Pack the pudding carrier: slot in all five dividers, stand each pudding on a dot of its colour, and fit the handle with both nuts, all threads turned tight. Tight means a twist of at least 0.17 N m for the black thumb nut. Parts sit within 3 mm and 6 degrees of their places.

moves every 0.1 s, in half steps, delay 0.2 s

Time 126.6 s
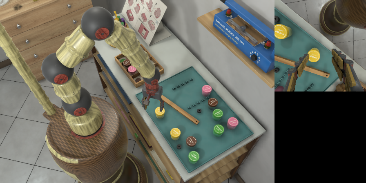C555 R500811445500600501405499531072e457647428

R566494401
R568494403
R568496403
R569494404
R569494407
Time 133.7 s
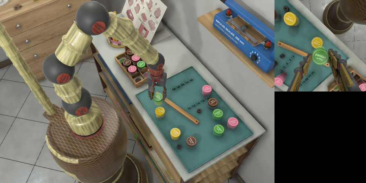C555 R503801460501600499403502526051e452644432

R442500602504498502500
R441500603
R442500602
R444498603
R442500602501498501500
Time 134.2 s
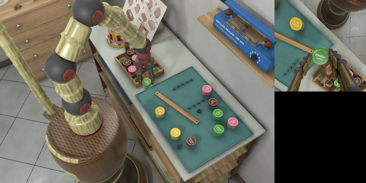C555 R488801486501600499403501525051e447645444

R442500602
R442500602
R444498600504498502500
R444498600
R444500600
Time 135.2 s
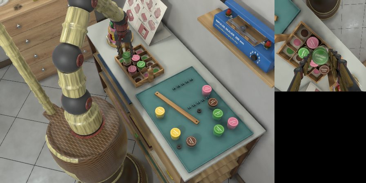C555 R458802539501600499403501522051e436655472

R470518550501498501500
R482524531
R491524517
R497514503
hold
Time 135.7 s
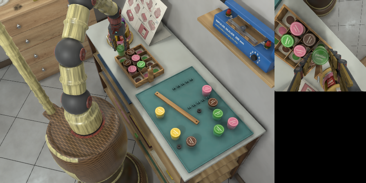C555 R448807555500600499402501521051e433662483

R500494497
hold
hold
hold
R503496497
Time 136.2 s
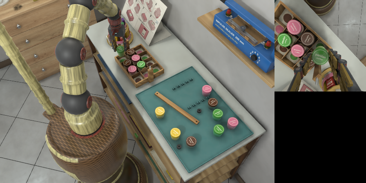C555 R448809556500600500402500521051e433664484

R504496496
hold
hold
hold
R502512496
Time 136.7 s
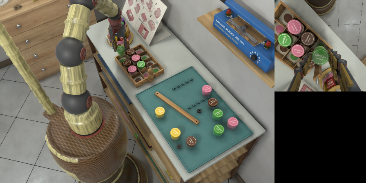C555 R448809556500600500402500521051e433664484

R500528494
R500544494
R500548497
R500546497
R500536497
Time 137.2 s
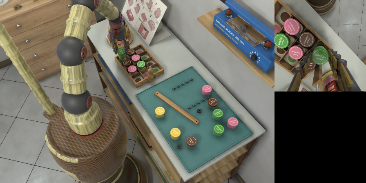C555 R448816556500600499402500522051e434667487

R500526497
R502518496503500500510
R500508497503500500508
R500498497500500500500
hold
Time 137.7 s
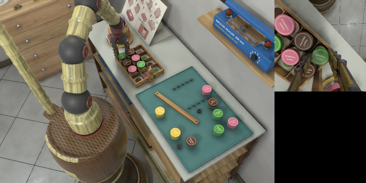C555 R448825556500600500402500522051e435673491

R500496497
hold
hold
hold
R502474496
R503454489500500500512
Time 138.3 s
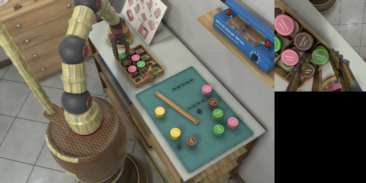C555 R448825556500600500402500521060e435673491

R512446464
R522456430
R532468409
R538478398500502500500
R541488392
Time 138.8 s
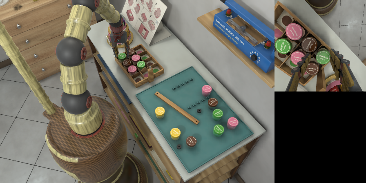C555 R451817549500600500402500521063e435665484

R542492391
R544492392
R547494392499502499500
R548494394
R549494392
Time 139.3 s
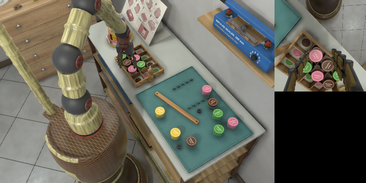C555 R462813522500600501402500522072e440656468

R552494395
R555494395497502500500
R556494397
R556494397
R558494398
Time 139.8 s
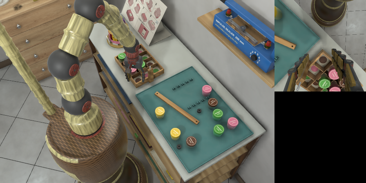C555 R475812495500600501403499523072e447651453

R561494398
R565494400497502497500
R565496400
R568494403
R569494404499502499500
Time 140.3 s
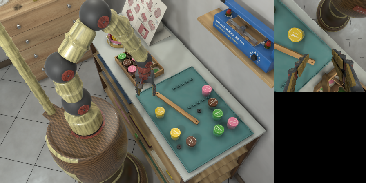C555 R491811469499600501403499524072e454648440

R569494404
R570494406
R572494407
R573494409496502498500
R574494410
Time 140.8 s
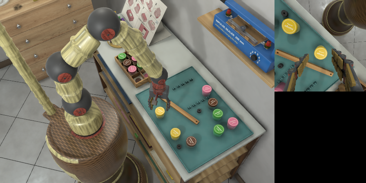C555 R508811445499600502403499525072e463649427

R574494410
R577494413497502497500
R576494414
R571496421
R564500431
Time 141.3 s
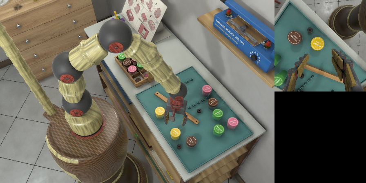C555 R528810422499600501404499527072e472652416

R555508445
R544516456
R529520472
R513522485499502499500
R503514494
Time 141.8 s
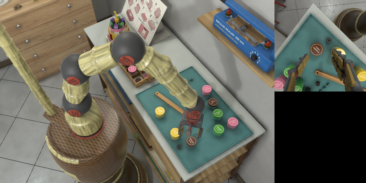C555 R544812406500600501404499527072e482658408

R499502499
hold
hold
hold
hold
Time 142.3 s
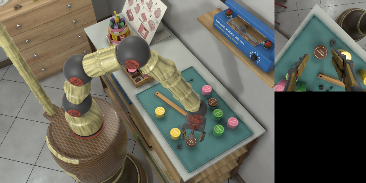C555 R546815404500600500404500528072e485660407

R496498501
hold
hold
hold
R496512501
R496526501
